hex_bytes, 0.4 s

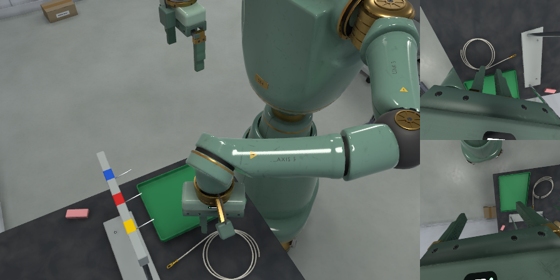R -56 471 668, 0 100 0, 55 0 -84, 110. L 5 658 338, -1 100 -5, -100 -1 2, 22. Camera 813, 0 76 65, 100 0 0

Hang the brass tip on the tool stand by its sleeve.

8008008008008008000007D7987AF17D7801E4BCBE
